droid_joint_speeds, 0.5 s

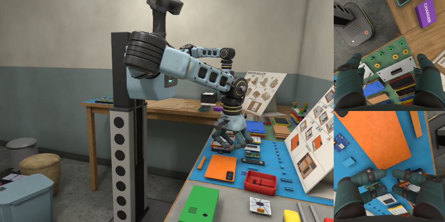R joints 109 67 -124 118 91 -66 -102, 419 -251 30, 5 11 -99, -88 48 1, 9, tips 19 -12 109, 19 12 109, -19 12 109, -19 -12 109. L joints 33 107 -26 130 106 -87 -89, 331 369 154, 0 0 -100, 50 87 0, 112, tips 19 66 131, 19 -66 131, -19 -66 131, -19 66 131. Torso joints 627. Base. Camera 448 -1014 321, -32 92 -21, 94 33 1

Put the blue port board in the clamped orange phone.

[-0.16, -0.01, 0.11, -0.56, 0.31, -0.07, -1.38, 0.92, 0.000, 0.000, 0.000, 0.000, 0.000, 0.000, 0.000, 0.000, 0.000, 0.000, 0.000, 0.000, 0.00, 0.00, 0.00, 0.00, 0.00, 0.00, 0.00, 0.00, 0.000, 0.000, 0.000, 0.000, 0.000, 0.000, 0.000, 0.000, 0.000, 0.000, 0.000, 0.000, 0.000, 0.000, 0.000, 0.000]
